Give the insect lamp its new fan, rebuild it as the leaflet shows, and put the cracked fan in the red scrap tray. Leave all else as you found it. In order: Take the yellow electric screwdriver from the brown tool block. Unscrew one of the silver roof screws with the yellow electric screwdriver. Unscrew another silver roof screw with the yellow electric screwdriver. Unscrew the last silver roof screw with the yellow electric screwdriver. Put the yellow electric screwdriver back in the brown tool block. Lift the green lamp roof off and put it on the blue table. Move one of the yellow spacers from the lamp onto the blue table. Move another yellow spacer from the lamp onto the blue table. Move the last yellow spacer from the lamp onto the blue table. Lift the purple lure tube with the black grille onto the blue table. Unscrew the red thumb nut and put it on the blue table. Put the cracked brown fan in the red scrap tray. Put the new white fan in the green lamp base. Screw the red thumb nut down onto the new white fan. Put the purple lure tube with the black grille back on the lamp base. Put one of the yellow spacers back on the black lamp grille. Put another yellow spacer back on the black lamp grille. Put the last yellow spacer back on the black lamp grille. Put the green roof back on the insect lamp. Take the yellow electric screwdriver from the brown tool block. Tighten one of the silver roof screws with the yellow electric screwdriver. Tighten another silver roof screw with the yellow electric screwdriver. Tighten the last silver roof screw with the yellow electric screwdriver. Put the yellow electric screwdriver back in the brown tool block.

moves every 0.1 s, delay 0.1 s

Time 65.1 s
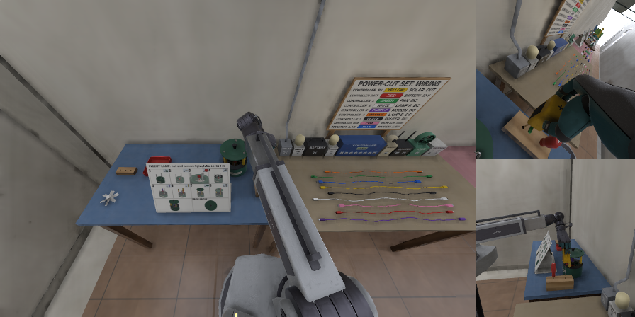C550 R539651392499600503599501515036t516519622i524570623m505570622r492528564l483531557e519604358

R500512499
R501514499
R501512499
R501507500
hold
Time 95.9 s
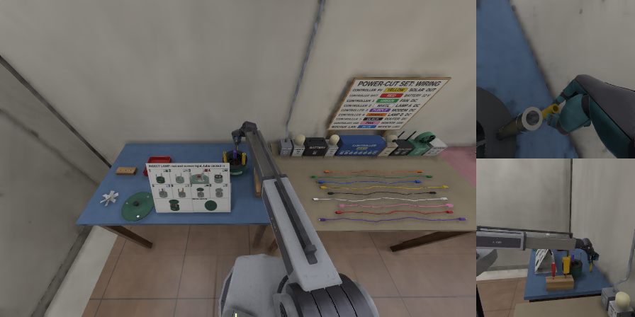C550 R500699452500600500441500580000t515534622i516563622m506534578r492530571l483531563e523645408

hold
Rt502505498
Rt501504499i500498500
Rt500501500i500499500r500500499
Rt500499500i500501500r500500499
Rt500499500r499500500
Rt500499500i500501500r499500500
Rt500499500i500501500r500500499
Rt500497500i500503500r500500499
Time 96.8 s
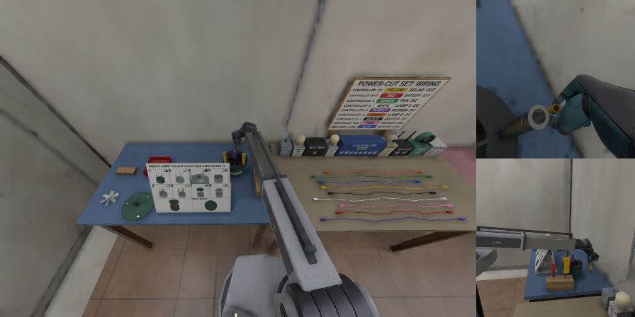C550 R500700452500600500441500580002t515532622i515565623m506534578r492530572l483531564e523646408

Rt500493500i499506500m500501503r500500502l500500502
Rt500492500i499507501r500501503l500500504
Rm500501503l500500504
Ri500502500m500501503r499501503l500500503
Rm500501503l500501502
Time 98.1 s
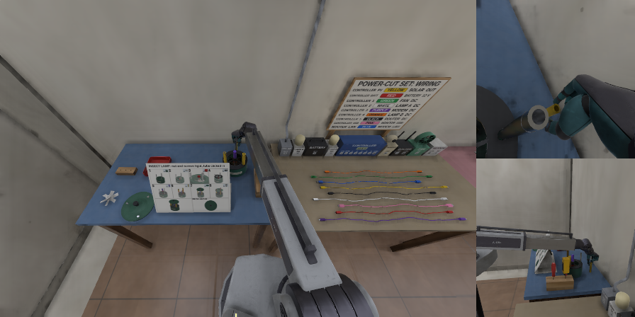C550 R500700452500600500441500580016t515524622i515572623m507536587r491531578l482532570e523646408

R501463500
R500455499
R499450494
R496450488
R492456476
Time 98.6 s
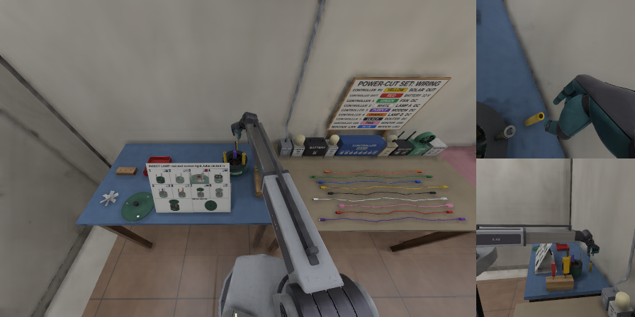C550 R500680451500600500441500580016t515524622i515572623m507536587r491531578l482532570e523628406

R488466464
R485480455
R482491451
R482496449
R482498449
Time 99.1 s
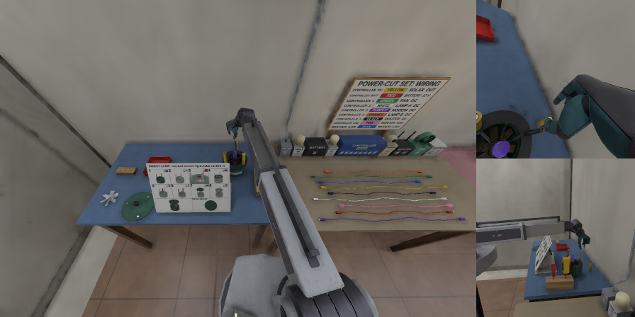C550 R492664429500600501441500581016t515524622i515572623m507536587r491531578l482532570e516614381

R484500452
R485500458
R490500469
R494500481
R498501492
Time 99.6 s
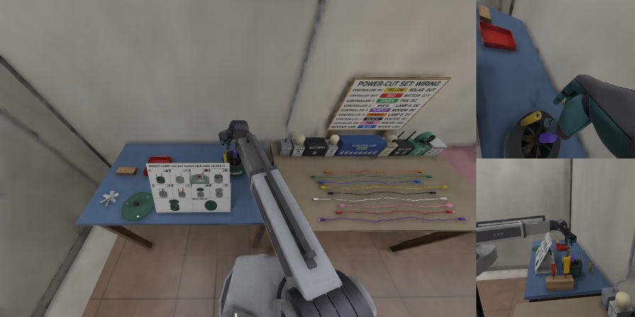C550 R484663408500600501441500580016t515524622i515572623m507536587r491531578l482532570e511614364

hold
hold
hold
R500508500
R500517500
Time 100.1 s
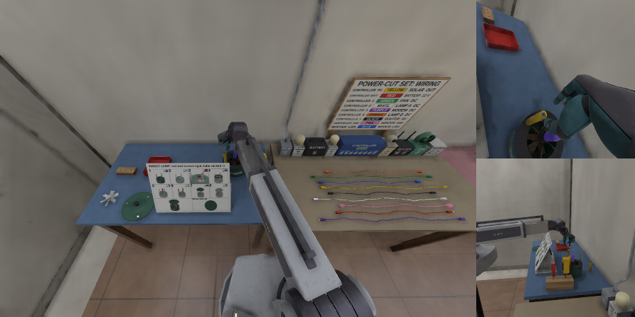C550 R484664406500600500441500580016t515524622i515572623m507536587r491531578l482532570e510614362

R500522501
R501522501
R501520500
R501515500
R501509500
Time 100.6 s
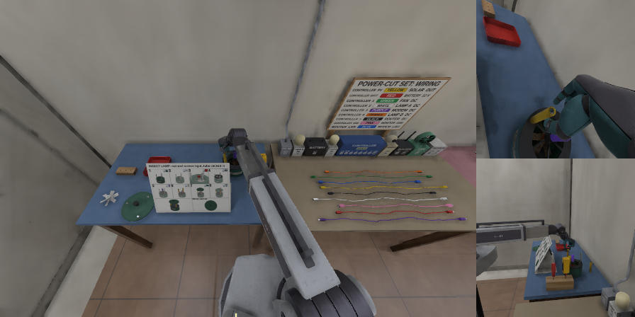C550 R483674406500600500440500580016t515524622i515572623m507536587r491531578l482532570e510623363

hold
hold
Rt500502500
Rt500505500i500497500
Rt500505500
Rt500505500i500496500
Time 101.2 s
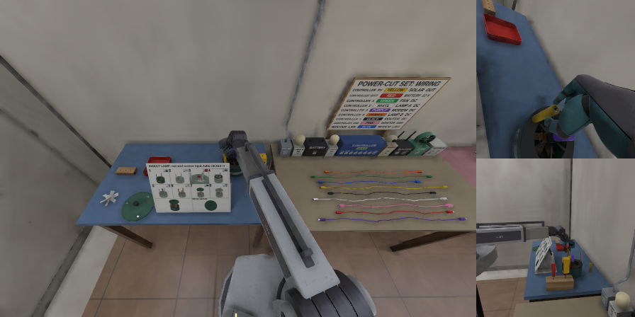C550 R483676406500600500441500580012t515527622i515570623m507536587r491531578l482532570e510625362

Rt500505500i500496500
Rt500504500i500496500
Rt500504500i501495500
Rt500505500i501495499
Rt500500499i501495499
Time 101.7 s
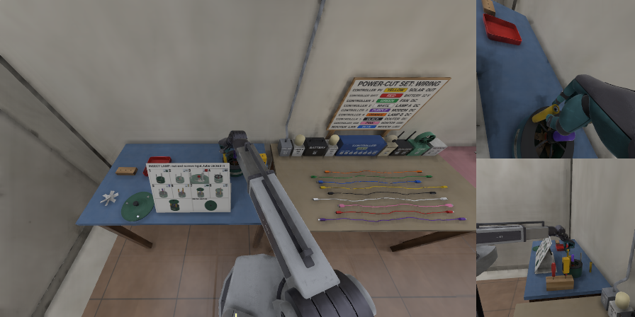C550 R483676406500600500441500580003t515532622i516564623m506536587r491531578l482532570e510625362

Rt501503499i500498500r500500499
Rt501505498i500496500m500499497r500499496l501500498
Rm500498496l501499497
Rm500498496r500499496l501499496
Rm500499496r500499496
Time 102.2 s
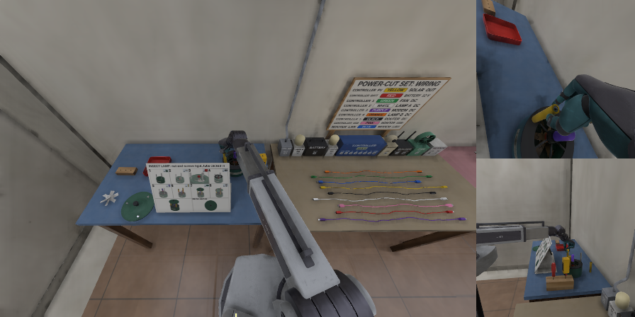C550 R483676406500600500441500580001t515533622i516563622m507534582r491530574l482531566e510625362

Rr500499496l501500498
Rm500499497r500499496
hold
R501498500
R501489500
R501477500
R501467500
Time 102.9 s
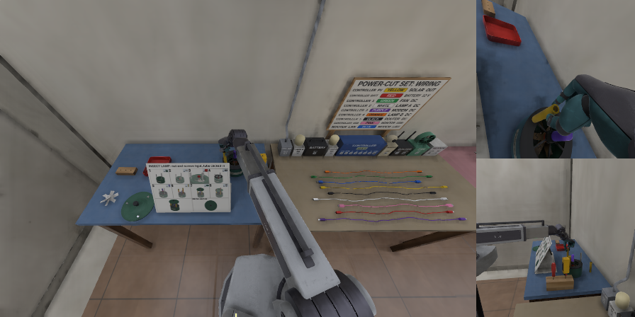C550 R483671406500600500441500580000t515533622i516563622m507533579r491529572l482531564e510621362

R501462500
R500460500
R501460502
R507462509
R515467518
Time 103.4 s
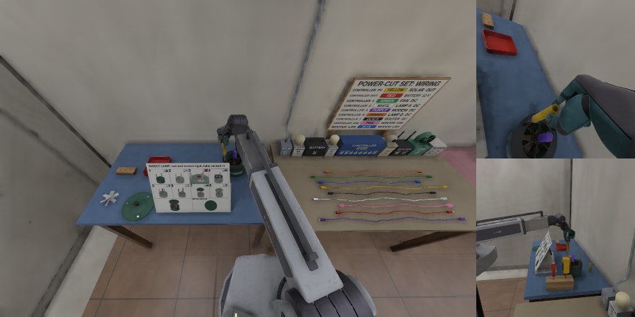C550 R484652407500600500441500580000t515533622i516563622m507533579r491529572l482531564e510606363

R524480530500498500500
R531492540500497500500
R533500544500497500500
R534503544500498500500
R534505544500498500500
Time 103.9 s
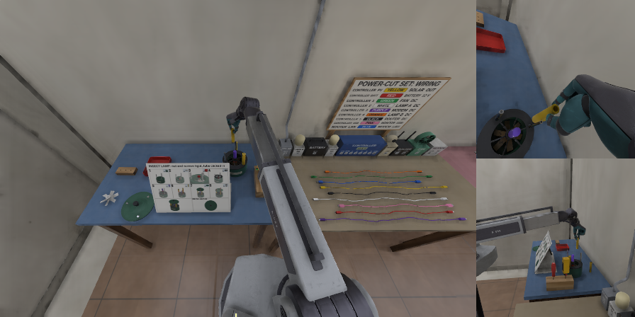C550 R498645425500600500437501578000t515533622i516563622m507533579r491529572l482531564e521598379

R534508543500498500500
R532517541501497500500
R528527536501497500500
R521538527501498500500
R514547518501498500500
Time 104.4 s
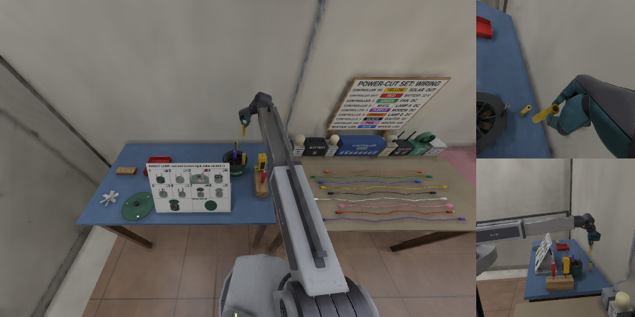C550 R514654446500600499434501575000t515533622i516563622m507533579r491529572l482531564e536604402

R508553509
R503555502500499500500
R500555499500498500500
R500553500
R501546500501499500500
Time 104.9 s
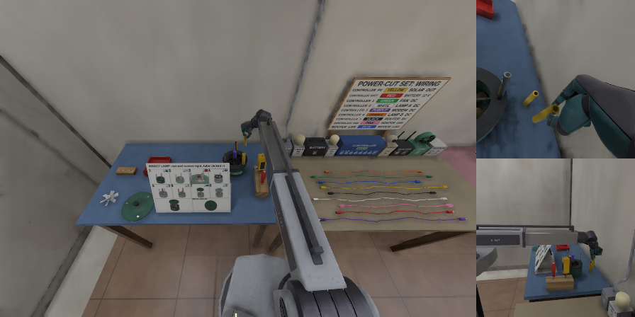C550 R517686450500600500431500572000t515533622i516563622m507533579r491529572l482531564e539633408

R501538499500499500500
R501529499500499500500
R500521500
R500511500
hold
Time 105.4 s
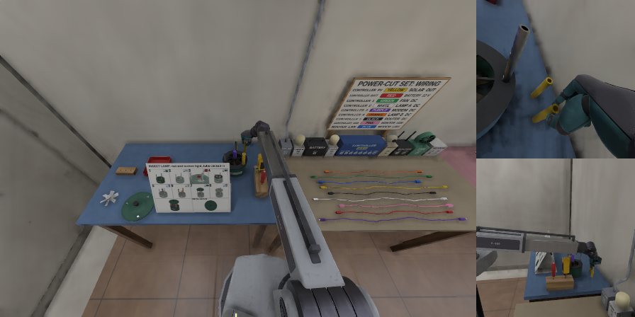C550 R517700450500600500430500572000t515533622i516563622m507533579r491529572l482531564e540646408

hold
Rt500503499m500500499l501500500
Rt500501500i500499500m500500499r500500499l501500500
Rt500499500i500501500m500500501r500500501l500500501
Rm500500501r500500501l500500501
Rt500499500i500501500r500500499
Rt500499500i500501500r500500499
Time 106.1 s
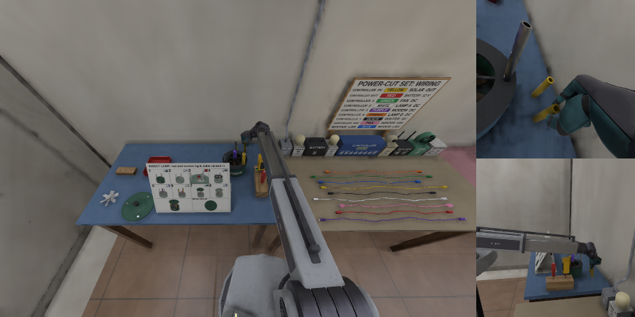C550 R517700450500600500430500572002t515531622i516564622m507533579r492529572l482531564e540646408

Rt500497500i499503500
Rt500494500i499506501m500501502r500500501l500501502
Rt501493500i500507500m500501503r500501503
Rm500501503l500500504
Rt500497500m500501503r500501503l500500504
Rm500501503r500501503l500501504
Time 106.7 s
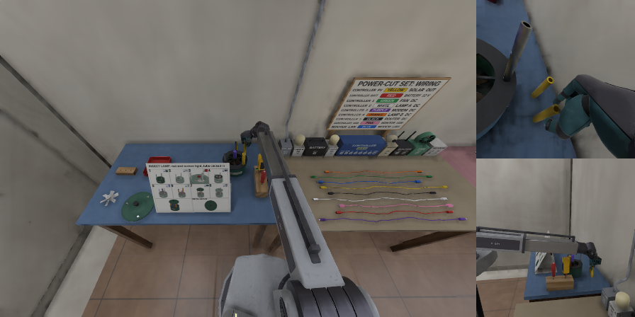C550 R517700450500600500430500572013t515524622i515571623m507534582r492530575l482531566e540646408

Rm500501503
Rm500501503
hold
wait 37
R501490500
R501478500
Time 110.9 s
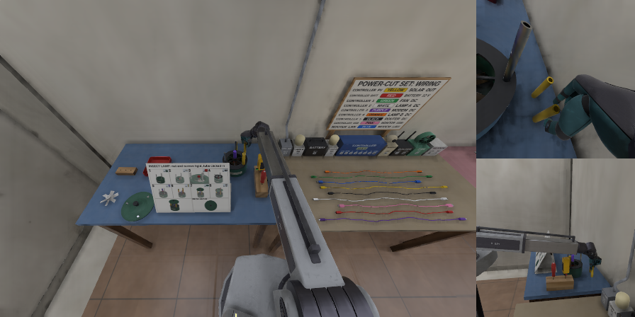C550 R517698450500600500430500572016t515523622i515572623m507536587r492531578l482532570e540644408

R501466499
R500459498
R500455493
R499454486
R498459474
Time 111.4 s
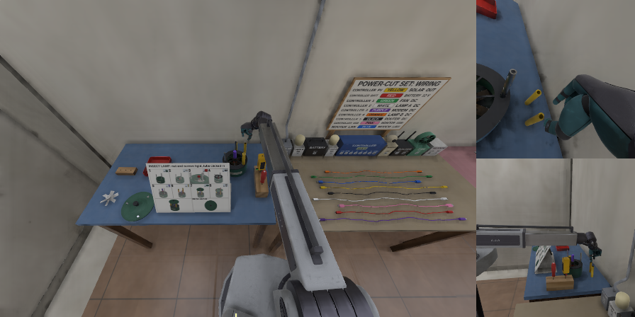C550 R516679448500600500430500572016t515523622i515572623m507536587r492531578l482532570e539630406

R497468464
R497479456
R497488451
R497494449
R496495450
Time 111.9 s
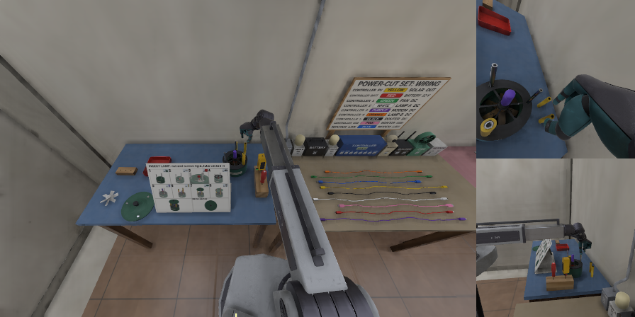C550 R514666423500600501430500572016t515523622i515572623m507536587r492531578l482532570e538616381

R496496454
R497497459
R498498470
R499499482
R500500492
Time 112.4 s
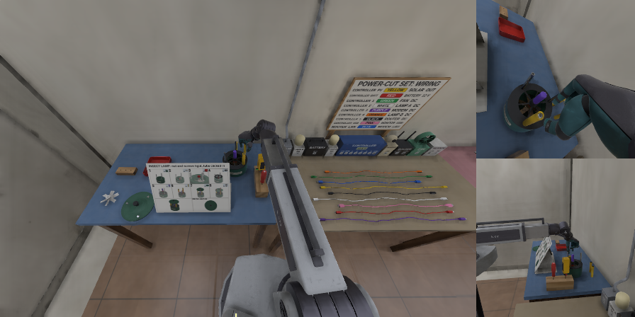C550 R512664405500600501430500572016t515523622i515572623m507536587r492531578l482532570e537614362

hold
hold
hold
R501509501
R500517501
